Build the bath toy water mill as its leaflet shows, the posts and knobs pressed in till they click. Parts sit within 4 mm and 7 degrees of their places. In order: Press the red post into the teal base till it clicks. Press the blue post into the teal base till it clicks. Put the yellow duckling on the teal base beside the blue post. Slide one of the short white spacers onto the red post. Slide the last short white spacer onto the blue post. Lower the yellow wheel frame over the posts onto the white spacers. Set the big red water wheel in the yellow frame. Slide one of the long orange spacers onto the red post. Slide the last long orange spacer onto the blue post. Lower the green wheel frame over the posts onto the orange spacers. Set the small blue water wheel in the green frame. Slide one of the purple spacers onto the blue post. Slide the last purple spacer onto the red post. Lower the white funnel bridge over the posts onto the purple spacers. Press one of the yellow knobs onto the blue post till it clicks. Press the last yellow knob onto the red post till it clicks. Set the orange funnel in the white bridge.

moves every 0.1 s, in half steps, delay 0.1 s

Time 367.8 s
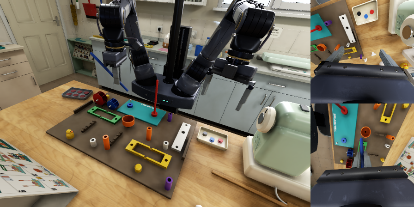C534 R466567385497600500484500401009e465498463 L559561350488598487571500430110e591495432

R509536550505486538500e525488520
R509546550503486537500
R509548550503488537500
R509546550503488537500
R510546549500488538500
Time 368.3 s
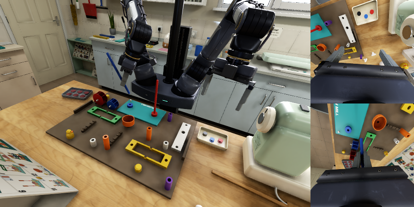C534 R469578399461592501497500400009e474495469 L559561350488598487571500430110e591495432

R510546549500488538500
R511544547499488535500
R510546544499490532500
R507546535498492527500
R505546522499494516500
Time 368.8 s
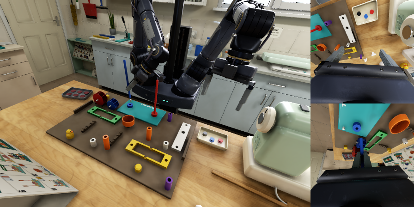C534 R471589409436576495507500400009e485495468 L559561350488598487571500430110e591495432

R503538511
R500524504
R498508503500500500500
hold
hold
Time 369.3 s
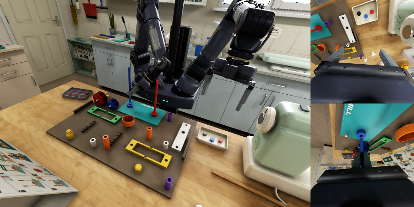C534 R472597412430571493510500400009e491497464 L559561350488598487571500430110e591495432

hold
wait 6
R497508501
R496518500
R497520501
R499516502
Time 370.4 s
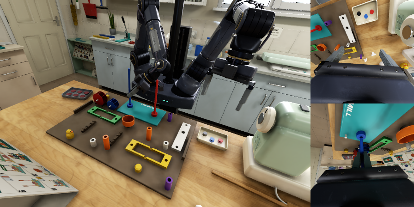C534 R472599411430571494510500400009e492498463 L559561350488598487571500430110e591495432

R499510502
hold
hold
R501498503
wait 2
R499508502
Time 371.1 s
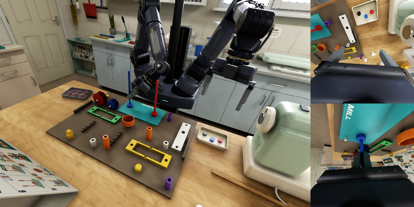C534 R472601411430571493510500400009e493499461 L559561350488598487571500430110e591495432

R498518503
R499522502
R499518502
R499518502
R499516502499500497500
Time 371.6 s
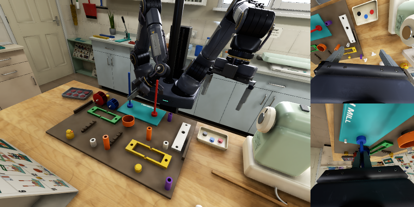C534 R472603411429570493510500400009e494500459 L559561350488598487571500430110e591495432

R499510502
R499502502
R499494502
R499490502
hold
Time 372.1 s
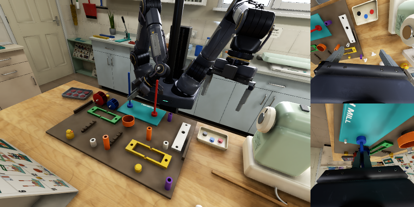C534 R471603411430571494510501400009e494500460 L559561350488598487571500430110e591495432

hold
R501496503
R501496503
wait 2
R501500503
R501504503498500499513
hold
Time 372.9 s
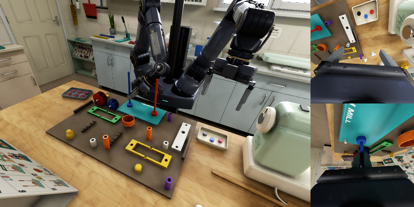C534 R472603411430571494510501400009e494500460 L559561350488598487571500430110e591495432

hold
hold
hold
hold
R499474502
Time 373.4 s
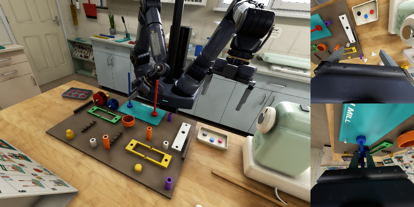C534 R472603411430571493510500400022e494500460 L559561350488598487571500430110e591495432

R499444502
R499416502
R498400503
R499392502
R499392502
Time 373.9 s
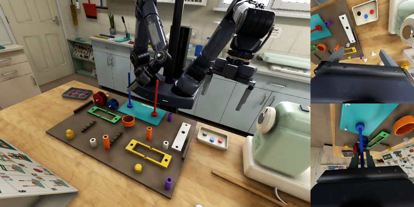C534 R472587411430571493510500400022e487495470 L559561350488598487571500430110e591495432

R496396500500500500500
R488408493501498498524
R475442475501496494500
R460482461502492489500
R447518446502488485500
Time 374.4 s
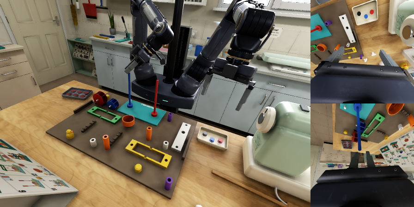C534 R468563408433574492512500401032e478491479 L559561350488598487571500430110e591495432

R439542439502486482500
R435554434502486482500
R436556432503486480500
R438558433503486480500
R435556434503486480500
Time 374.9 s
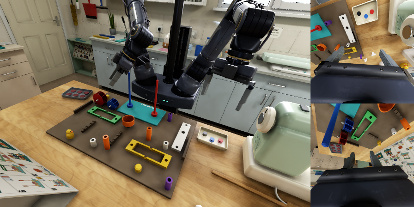C534 R454574392446583488522501403046e473494470 L559561350488598487571500430110e591495432

R435558434504486482500
R438556433504484482500
R436558432505484480500
R437554435505486480500
R438556436504486482500
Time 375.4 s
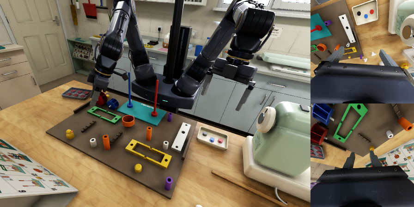C534 R438588374462592487535501406046e462504454 L559561350488598487571500430110e591495432

R438556436506486483500
R443552441506486483500
R447546446505488484500
R462532462504490490500
R477522476503494492500
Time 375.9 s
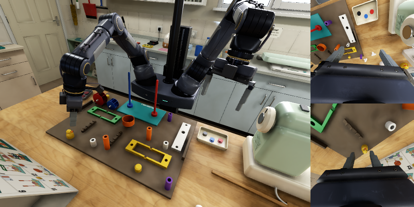C534 R422602358479597489546500411046e450523438 L559561350488598487571500430110e591495432

R490508489
hold
hold
hold
hold
hold
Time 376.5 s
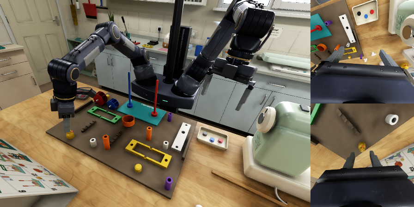C534 R419605354482598490548500412046e447529435 L559561350488598487571500430110e591495432

R499516502500496500500
R499534502500492500500
R501548503500492500500
R501548503499494502500
R501542503
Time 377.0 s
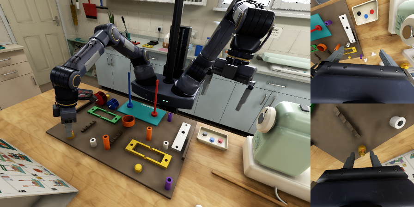C534 R419613354483598489552500415046e446531434 L559561350488598487571500430110e591495432

R501528503
R499512502
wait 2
R501498503500500500460
R501498503500500500460
R501498503500500500460
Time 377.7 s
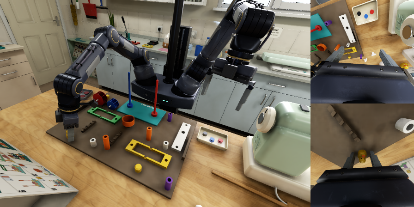C534 R419618354482598489553500415046e446533433 L559561350488598487571500430110e591495432

hold
R499498502500500500460
R499498502500500500472
hold
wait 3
R501474506498498499500e492490509 L487510502498506503460
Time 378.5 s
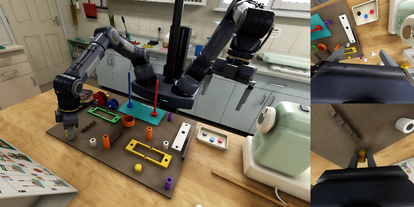C534 R419618354482598489553500415026e446533433 L559561350488598487571500430110e591495432

R503450514498496499500 L475526499494514506460
R506438539500488500500 L461544499491520511460
R514446568502480501500 L450556497489526514460
R517448586500476500500 L444560496488528516460
R519446599501472498500 L441562496487530518463
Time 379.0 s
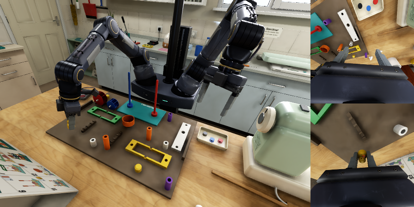C534 R421606364483598487561500421026e444518446 L550571349477596484559500419068e590496429

R520446604501468498500 L441562496488530519500
R525446605503468499500 L441564496490528520500
R531450602503468499500 L441564496490528520500
R539452600501468498500 L442564499492530521500
R555458593501468498500 L442560499493530519500
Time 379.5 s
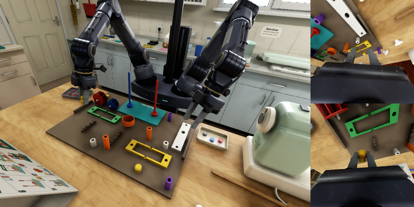C534 R427593390488598483581500441026e444501473 L534588347457589484536500407039e589500418

R572464585500468500500 L442562499495530520500
R587472575502468501500 L447556498495526520500
R595478566503470499500 L456548499497522517500
R600482562503470499500 L468534502497516512500
R601484560501470498500 L480520502497510508500
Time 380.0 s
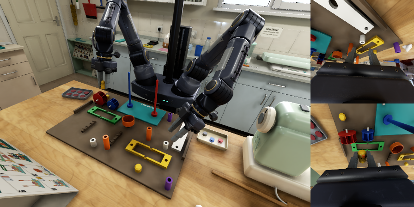C534 R445585408492598480593500464026e448495491 L522602346442581492514500401039e590509406

R601486560501470498500 L490508501500506504500
R595496556501472498500 L496502502
R572526543501480498500
R552556530501486498500
R527582517501492498500
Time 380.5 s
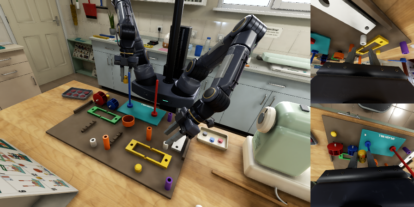C534 R470587423497598480599500488026e451493500 L519605347438579495509500400039e591513402

R510592506500496500500
R502578504
R502554504
R501524503
hold
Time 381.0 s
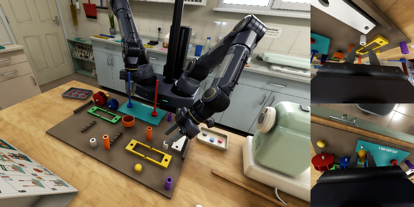C534 R473605424498598480600500491026e451494489 L519605346439579495509500400039e591512402

hold
hold
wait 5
L502498501
hold
hold
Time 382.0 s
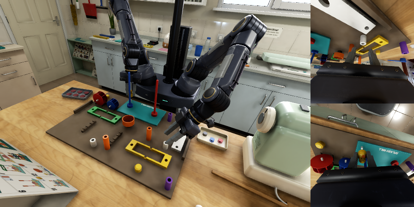C534 R473606424498598480600500491026e451494488 L519605346438579495509500400039e591512402

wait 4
R499514502
R499526502
R499530502
R501524503
R501520503
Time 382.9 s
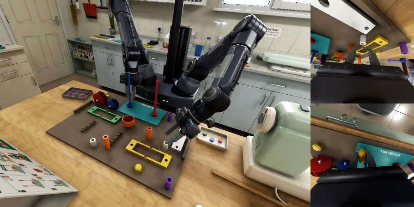C534 R472610424498598480600500491026e451495484 L519605346438579494509500400039e591512402

R501514503
R499508502
hold
hold
hold
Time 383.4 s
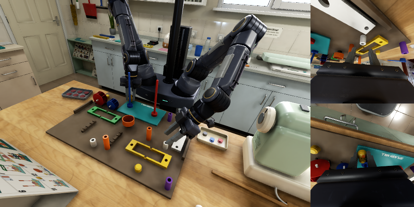C534 R472614424498598480600500491026e451496480 L519605346438579495509500400039e591512402

R502504501 L499516502
R502510501 L499532502498500499500
L499544502
R499502502 L499542502
L499534502
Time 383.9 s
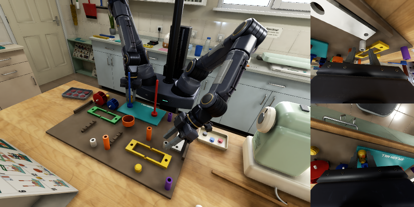C534 R473615424498598480600500491026e451496479 L519612346439579494509500400039e591515399

L500522500
L501512503
hold
hold
R501500503500500500514 L499496502500500500461
hold
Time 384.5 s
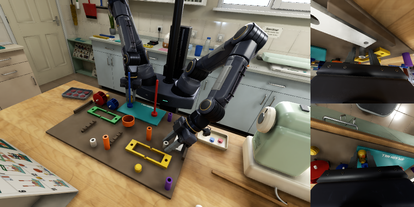C534 R473615424498598480600500491026e451496479 L519617346439579494509500400039e591518396

hold
hold
hold
hold
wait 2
R500478519 L500474504
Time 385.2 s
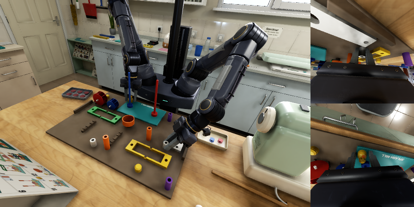C534 R473615424498598480600500491040e451496478 L519616346439579494509500400019e591518396

R501456536 L498446511
R502438550 L492424535500506500500
R496434549497502501500 L487420558500510500500
R474444524496506500500 L485418570500510500500
R449458492493510500500 L482418574500510500500
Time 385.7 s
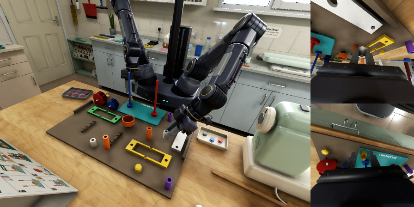C534 R472604433498598479600500491040e451493498 L518603352439579496506499400019e591510405

R427472462490514501500 L482420574500512500500
R413478446489516503500 L482420574500512500500
R405480441488516504500 L484418575502512501500
R403478440486518503500 L483418577502512501500
R406478439486518503500 L483420577500512500500
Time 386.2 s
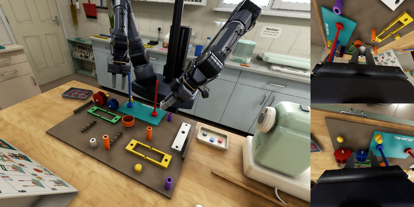C534 R453596423494596471598500479040e450494503 L513582371439579501496499400019e593499424

R407480433485518505500 L484418575500512500500
R421486423486518508500 L485422573502512501500
R439494408486520508500 L486426569502512501500
R470504397486520508500 L489448556500510500500
R496512392486518508500 L491472541500506500500
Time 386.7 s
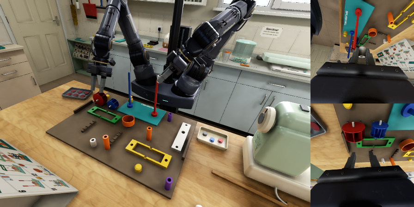C534 R431593401484591461592500461040e446496486 L508560392439579508485499401019e596494443

R520518392487516506500e513520400 L496500526
R531520392487516506500e524524397 L499518513
R538522394489516507500 L501518506500502500500
R537522398489514507500
R539524395490514505500 L502500501
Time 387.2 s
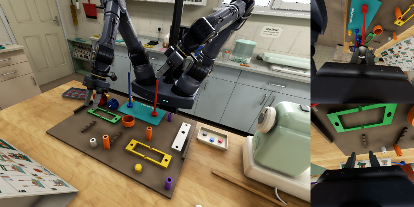C534 R435598376474586456586500449040e451501465 L507561396439579510483499401019e596494444

R537524398490514505500
R536522400489514507500
R533520410490512508500
R524514435492510505500
R516508458495506504500
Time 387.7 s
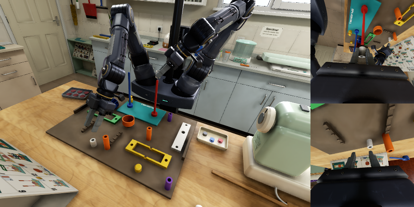C534 R444604350463580453579500438040e464512442 L507561396439579510483499401019e596494444

R509502482
R506500494
R502500501498500499500
hold
hold
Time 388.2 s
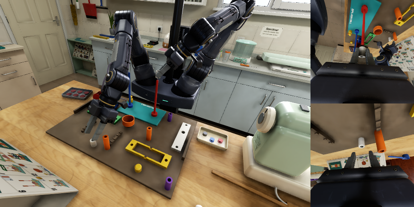C534 R446605344461579453577500436040e468516438 L507561396439579510483499401019e596494444

hold
L498508503
L498518503502500501500
L499520502
L499516502
L501508503
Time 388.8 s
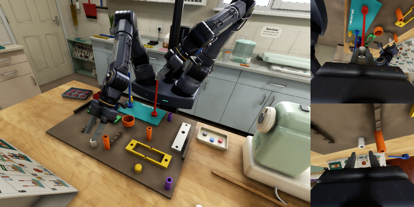C534 R446605344461579452577500436040e468516438 L507564396439578511483500402019e596494442

hold
hold
hold
R499514502 L499526502
R499530502 L499554502
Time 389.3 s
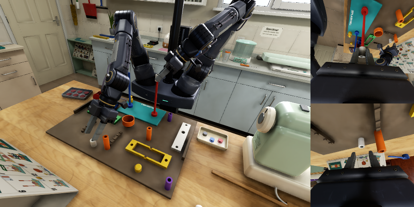C534 R446605344461579452577500436040e468516438 L507565396439579511483500401019e596494442

R499542502 L499576502
R498542503 L501586503
R498534503 L501592503
R501524503 L501592503
L501590503
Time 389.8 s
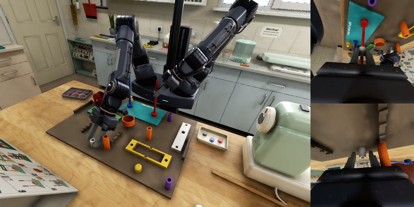C534 R446616344461579453577500436040e470520434 L507587396439578511483500402019e593496432

L501588503
L501580503
L501566503
L501546503
L501526503
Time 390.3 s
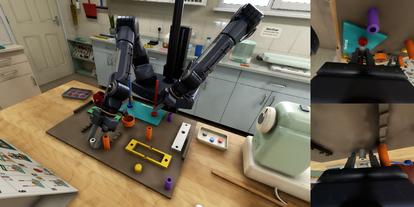C534 R446616344461579452577500436040e470521433 L507609396439578511483500402019e590504412

L501512503
hold
R499500502
R499500502500500500460 L499498502500500500514
hold
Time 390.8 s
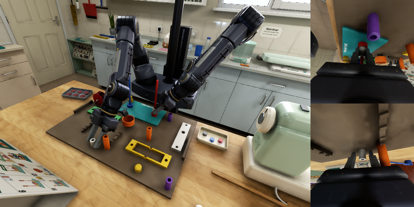C534 R446616344461579452577500436040e470521433 L507611396439579511483500401019e590505411

hold
hold
hold
hold
hold
hold
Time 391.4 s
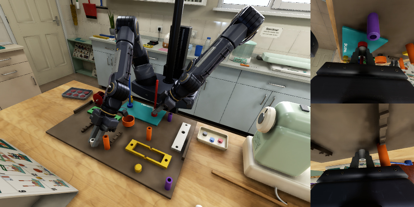C534 R446616344461579453577500436019e470521433 L507611396439578511483500402024e590505411

hold
hold
R501472506 L520486498
R505446515500502500500 L539474491499500497539
R515428537500508500500 L541468476497502489500
R523430561500514500500 L529470461496504483500
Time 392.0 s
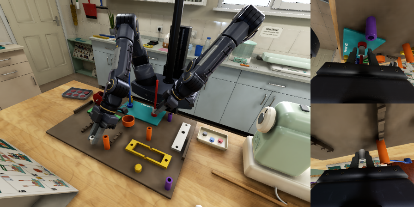C534 R446611345461579453577500436019e470518436 L511608395439579511483500401033e592503415

R528432576500518500500 L509474447494508475500
R532430586500520500500e516442569 L498478435492510467500
R532430588502520501500 L489480430492508464500
R532430588502520501500 L489480430492508464500
R532430588502520501500 L491482431489508465500
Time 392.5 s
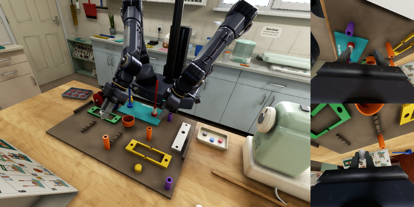C534 R454593364454579459567499425019e474503453 L514602380460591510476500403072e584501416

R534430589501520498500 L490488428489510465500
R534428589501520498500 L489494427488510467500
R534430589502520501500 L489502427488510467500
R534430589502522501500 L490510428486510465500
R535430588500522500500 L490516428486510465500
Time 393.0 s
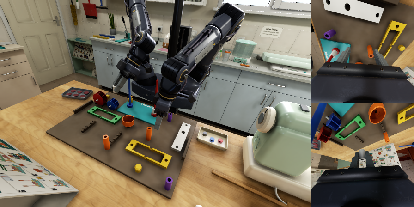C534 R464573389447579468551500414019e475492477 L512599359494600502467500406072e564507405

R533432587500520500500 L489520430485508467500
R531436583502518501500 L490522428485508467500
R528452569502516501500 L490520433486510470500
R521474550502512501500 L492518441488510474500
R512502531502508501500 L494514456491506480500
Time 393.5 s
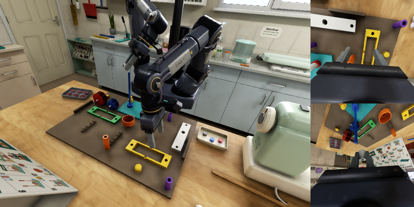C534 R471558408443579476538499408019e472489489 L509604342521597491460500408072e548517398

R507520516500504500500 L496508472491504488500
R503518507 L500502488494502494500
hold
hold
hold
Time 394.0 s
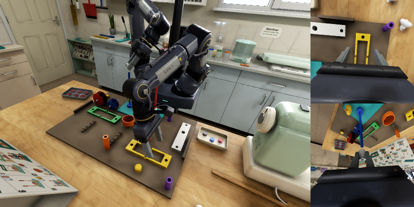C534 R472561412442579478535500406019e472489490 L509606335531594485457500410072e541523396

hold
hold
hold
hold
hold
R502500501
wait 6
R501508503
R501518503
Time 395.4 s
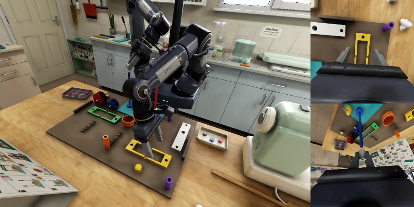C534 R472561411442579478535500406019e472489490 L509606335531594485457500410072e541522396

R501522503
R502516501
R502510501
hold
hold
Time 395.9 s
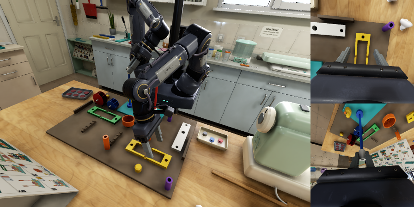C534 R472565411442579478535500406019e473489489 L509606335531594485457500410072e541522396

R501498503
R501502503 L500500500
R501524503 L500514500
R501550503 L502532501
R502574501 L503542502
R502586501 L502542501
R501592503 L502534501
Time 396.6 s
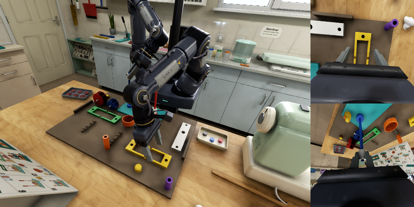C534 R472577411442579479535500406019e477490482 L509613334531594485458500409072e539526394

R501590503 L502522501
R502592504 L501510503
R501588503
R501580503
R501566503
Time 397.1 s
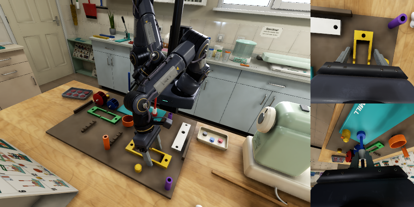C534 R472599411442579478535500406019e486494471 L509618334531594485457500410072e539527394

R502546501
R501526503
R501512503
hold
hold
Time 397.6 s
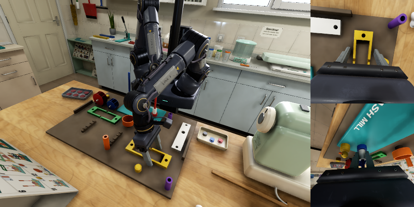C534 R472610411442579478535500406019e492498464 L509618334531594485457500410072e539527394

R501498503500500500514 L499498502500500500460
L499498502500500500460
L501500503500500500460
hold
L502498501500500500460
L502498501500500500490
